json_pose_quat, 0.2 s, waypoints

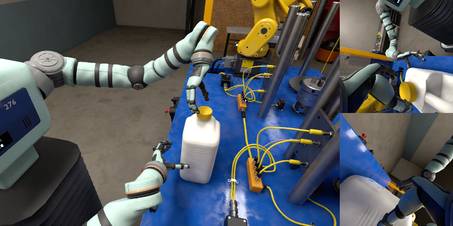R 529 118 1045, 67 66 -34, -70 71 -1, 81, tips 13 -10 103, 18 89 104, 3 90 105. L 580 212 1191, 39 -16 -91, 38 93 0, 68, tips 13 1 104, 18 -80 105, 3 -80 105. Camera 581 -273 1521, -16 78 -61, 98 21 2
{"right": {"position": [0.529, 0.118, 1.045], "rotation": [0.532, -0.313, 0.756, 0.215], "gripper": 0.081, "thumb": [0.013, -0.010, 0.103], "index": [0.018, 0.089, 0.104], "middle": [0.003, 0.090, 0.105]}, "left": {"position": [0.580, 0.212, 1.191], "rotation": [0.212, 0.187, 0.958, -0.042], "gripper": 0.068, "thumb": [0.013, 0.001, 0.104], "index": [0.018, -0.080, 0.105], "middle": [0.003, -0.080, 0.105]}}

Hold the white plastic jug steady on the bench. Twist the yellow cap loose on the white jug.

{"right": {"position": [0.553, 0.142, 1.033], "rotation": [0.532, -0.313, 0.757, 0.214], "thumb": [0.013, -0.008, 0.104], "index": [0.018, 0.087, 0.105], "middle": [0.003, 0.087, 0.105]}, "left": {"position": [0.591, 0.209, 1.167], "gripper": 0.052, "thumb": [0.013, -0.015, 0.105], "index": [0.018, -0.070, 0.106], "middle": [0.004, -0.075, 0.105]}}
